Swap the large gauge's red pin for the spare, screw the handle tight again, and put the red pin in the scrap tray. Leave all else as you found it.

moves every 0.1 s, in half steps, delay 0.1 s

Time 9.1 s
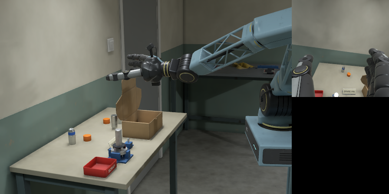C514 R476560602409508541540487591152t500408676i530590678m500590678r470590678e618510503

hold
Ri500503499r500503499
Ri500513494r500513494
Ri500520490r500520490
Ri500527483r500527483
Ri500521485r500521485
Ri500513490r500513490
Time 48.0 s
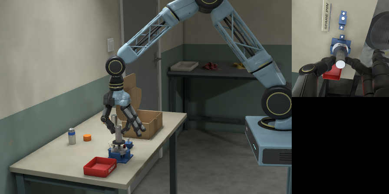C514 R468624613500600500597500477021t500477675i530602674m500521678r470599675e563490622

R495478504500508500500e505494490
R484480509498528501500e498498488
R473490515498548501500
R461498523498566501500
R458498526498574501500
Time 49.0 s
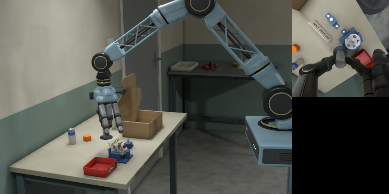C514 R452621622499600497539498408021t500477675i530602674m500521678r470599675e554496617

R454498528497582499500
R456502527496580499500
R456510527497574499500
R466530520497560499500
R477552512498542501500e465534490
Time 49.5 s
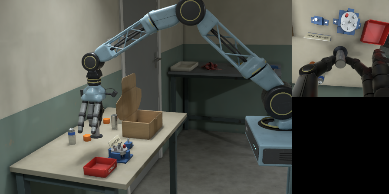C514 R440623628498600496471495404021t500477675i530602674m500521678r470599675e545503615

R490574508500522500500
R497578503
R500568500
R503550501t500520492i500505497m500468486r500499500
R500528500t500508498i500502499m500487496
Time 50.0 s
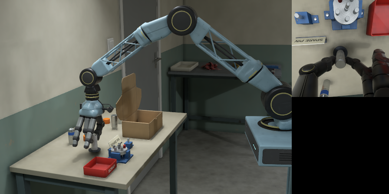C514 R438640630498600495458495410021t500477675i530602674m500521678r470599675e537512614

R500516500t500499500i500500501m500499500r500501500
R500506500m500500499
Rt500499500m500500499
Rt500499500
Rt500497500i500505497m500502500r500504497
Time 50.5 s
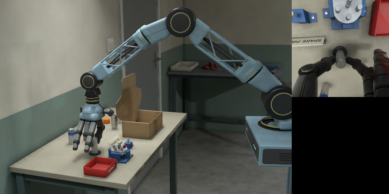C514 R438643629498600496458495409026t500475675i530602674m500524678r470600675e536514614

Rt500492500i500510494m500506500r500510494
Rt500491500i500510493m500509500r500517489
Rt500494500i500513490m500506500r500515490
R500498500i500510493m500502500r500511492
R500484500i500509493r500508494
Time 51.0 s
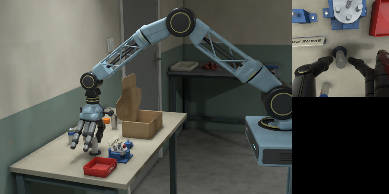C514 R438643630498600496458495409042t500467676i530612667m500532678r470617664e536514614

R500464500i500505496r500505495
R502442499i500507493r500504496
R506430498500498500500t500501500i500507494m500499500r500504497
R522444491500490500500t500504500m500495500
R544470479502478499500t500508500m500492500
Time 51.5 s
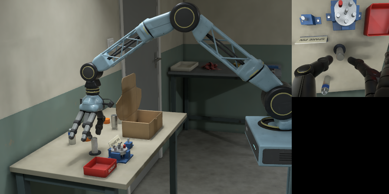C514 R439632629498600496459495409041t500467676i530624658m500531678r470625657e540509614

R577492464504462499500t500510500m500490500
R602496452504448501500t500502500m500497499r500499501
R617496447504442499500t500509497i500497503m500485495r500496503
R614498450504442499500t500501500i500499500m500498500r500499500
R590508460503452497500t500503501m500499502r500501499e551458483
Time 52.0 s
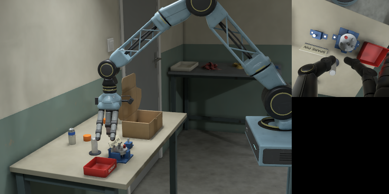C514 R462629620498600498497498400017t500477674i530624658m500517676r470622659e554495612

R564516470503468497500t500501502i500502498e529476486
R532526483501484497500t500504499i500501500m500493498r500500501e504496494
R513532494499494498500t500513495i500496504m500478491r500493506
R502526499499498498500t500501500i500500501m500499500r500499500
R500514500m500508503r500503497
